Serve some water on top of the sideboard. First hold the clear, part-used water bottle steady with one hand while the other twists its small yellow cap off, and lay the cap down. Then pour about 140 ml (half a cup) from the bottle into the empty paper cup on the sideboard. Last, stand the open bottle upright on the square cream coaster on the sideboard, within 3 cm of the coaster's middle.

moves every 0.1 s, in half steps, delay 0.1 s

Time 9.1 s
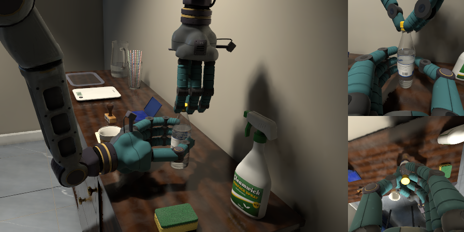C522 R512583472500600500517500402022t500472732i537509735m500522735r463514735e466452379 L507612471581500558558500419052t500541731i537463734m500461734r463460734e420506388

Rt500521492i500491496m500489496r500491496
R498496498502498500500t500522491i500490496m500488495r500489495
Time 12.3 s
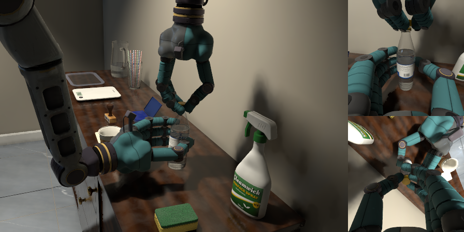C522 R507583469500600500401500511014t500478730i537496729m500520734r463514734e493455364 L507612471581500559559499419050t500540731i537463734m500462734r463462734e420505389

R508496500500398500500e550574483
R510496502500406498500e536568491
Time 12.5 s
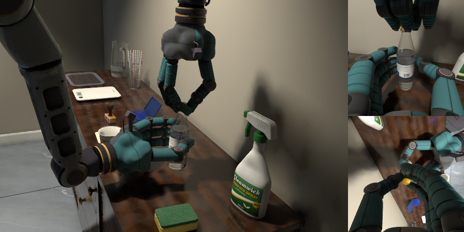C522 R509583468500600499407500464014t500478730i537496729m500520734r463514734e500462361 L507612471581500559558499419050t500540731i537464734m500462734r463462734e420506388

R508496502502420498500e518544499
R502494502502438500500
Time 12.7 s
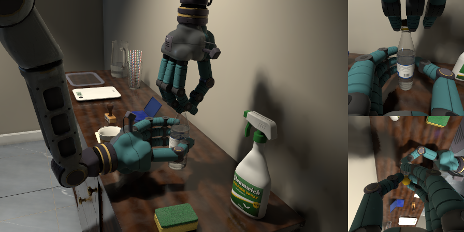C522 R510583469500600499425500434014t500478730i537496729m500520734r463514734e503466360 L508612471581499558558499419050t500540731i537464733m500462734r463462734e420506388

R500492502500456500500
R498490500500476498500
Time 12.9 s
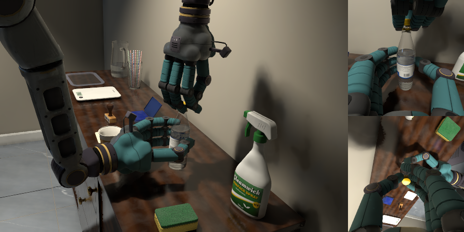C522 R511582469500600500438500422014t500478730i537496729m500520735r463514734e503467360 L507612471581499558558500419050t500540731i537464733m500462734r463462734e420506388

R496488498500492498500
hold
